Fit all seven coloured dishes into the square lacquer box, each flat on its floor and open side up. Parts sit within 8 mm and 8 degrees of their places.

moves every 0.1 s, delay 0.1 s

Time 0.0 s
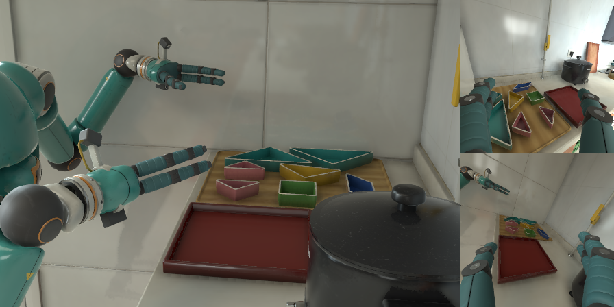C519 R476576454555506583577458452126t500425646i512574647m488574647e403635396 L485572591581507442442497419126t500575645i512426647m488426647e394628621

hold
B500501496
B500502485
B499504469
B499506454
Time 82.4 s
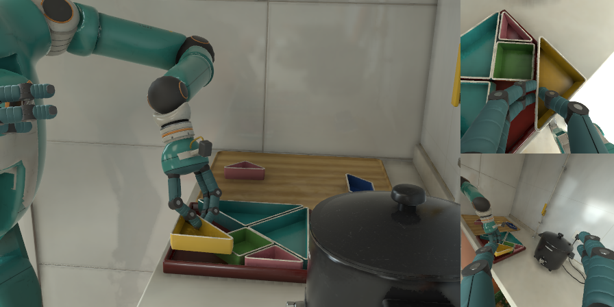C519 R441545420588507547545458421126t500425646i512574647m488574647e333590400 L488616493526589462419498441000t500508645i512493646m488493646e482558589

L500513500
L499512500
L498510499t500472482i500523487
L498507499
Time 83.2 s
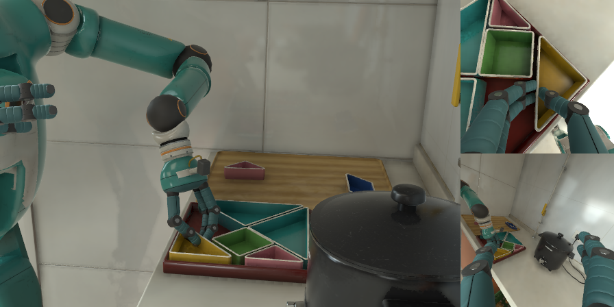C519 R441545420588507547545458421126t500425646i512574647m488574647e333590400 L488623492526589462419498441000t500508645i512493646m488493646e481562589

hold
Lt500485493i500512495m500512495
Lt500501500i500501500m500501500
Lt500501500i500499500m500499500
Lt500502500i500497500m500497500
Lt500503499i500496499m500496499
Lt500508500i500492500m500491500
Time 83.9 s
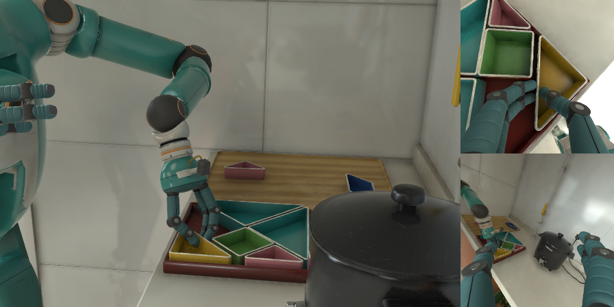C519 R441545420588507547545458421126t500425646i512574647m488574647e333590400 L488623492526589462419498441005t500512645i512490646m488490646e481562589

Lt500512500i500489500m500489500
Lt500509500
Lt500505500
hold
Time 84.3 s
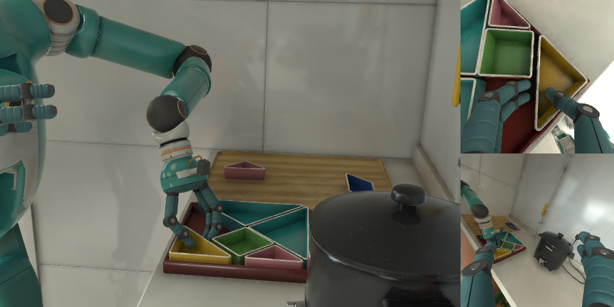C519 R441545420588507547545458421126t500425646i512574647m488574647e333590400 L488623492526589462419498441025t500522645i512480646m488480646e481562589

L500494500
L500484500
L501473504500499500500
L503466510501497500500
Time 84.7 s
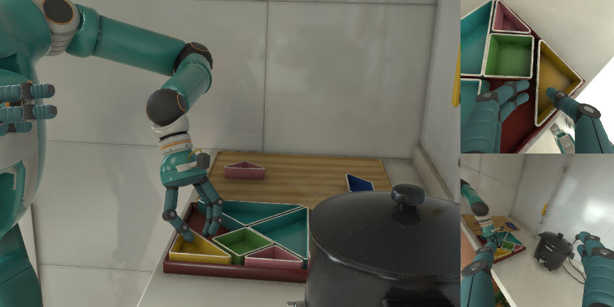C519 R441545420588506547545458421126t500425646i512574647m488574647e333590400 L488617493527589462420498440026t500523645i512479646m488479646e481559589

L506471522502493501500
L509484536503489502500
L511496547505487503500
L512501550505486503500
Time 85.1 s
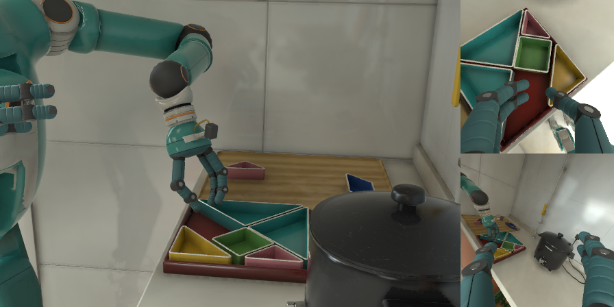C519 R441545420588506547545458421126t500425646i512574647m488574647e333590400 L492609507529591470429500429026t500523645i512479646m488479646e479549599

L513501550505486502500
L513501550505486502500
L513501550505486503500
L513502550505486503500
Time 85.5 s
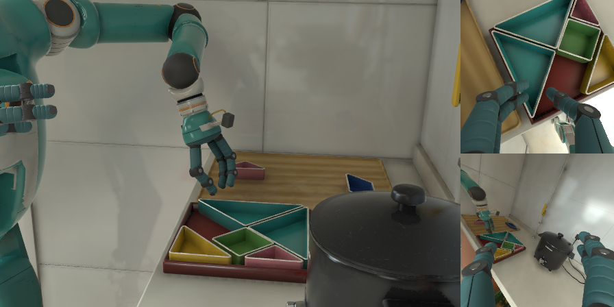C519 R441545420588506547545458421126t500425646i512574647m488574647e333590400 L498610529531594483445503416026t500523645i512479646m488479646e472537611

L513501550505486503500
L513501550505486503500
L513501550506486502500
L513501550506486502500
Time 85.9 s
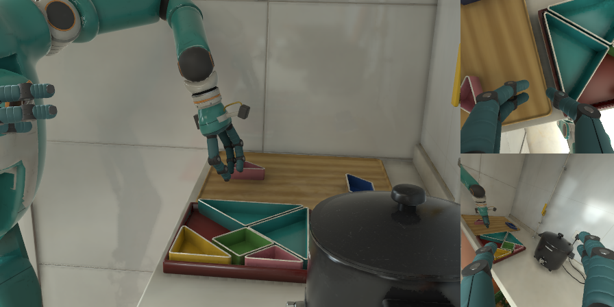C519 R441545420588506547545458421126t500425646i512574647m488574647e333590400 L504610551530595497463508407026t500523645i512479646m488479646e465525618

L513502550505486503500
L513504550505486503500
L512507545505487502500
L510509537504489502500
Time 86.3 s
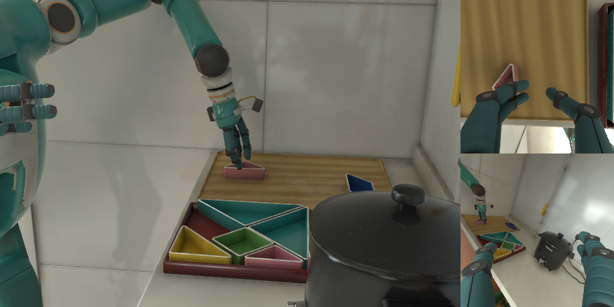C519 R441545420588506547545458421126t500425646i512574647m488574647e333590400 L510612572526596510483514403026t500523645i512479646m488479646e460518621

L507509527503492501500
L504506515
L502503506501499500500
L501501502
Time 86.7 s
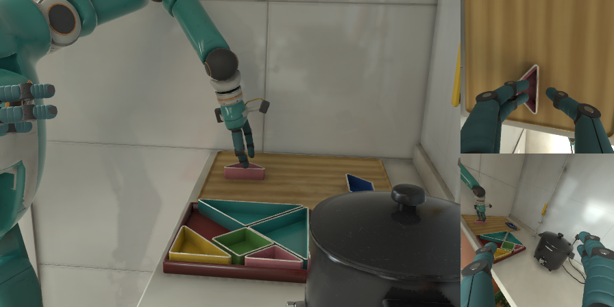C519 R441545420588507547545458421126t500425646i512574647m488574647e333590400 L512615579524596514489517402026t500523645i512479646m488479646e460517621

hold
hold
L500505500500499500500t500495500i500504500m500505500
L500511500
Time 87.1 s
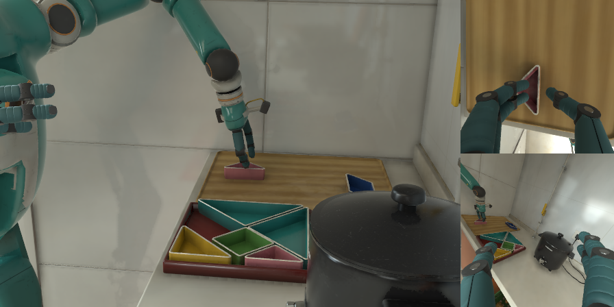C519 R441545420588506547545458421126t500425646i512574647m488574647e333590400 L512616580524596514490517402025t500522645i512480646m488480646e460518621

L500514501
L500513501t500495500i500504500m500505500
L500513501500499501500t500495500i500504500m500505500
L500512501i500504500m500505500
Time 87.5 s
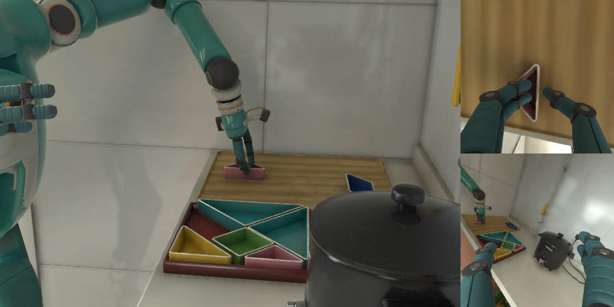C519 R441545420588507547545458421126t500425646i512574647m488574647e333590400 L512621580523596514491517402013t500515645i512484646m488486647e461523621

L501507501t500495500i500504500m500505500
L500503500t500495500i500504500m500505500
Li500504500m500505500
Lt500495500i500504500m500505500
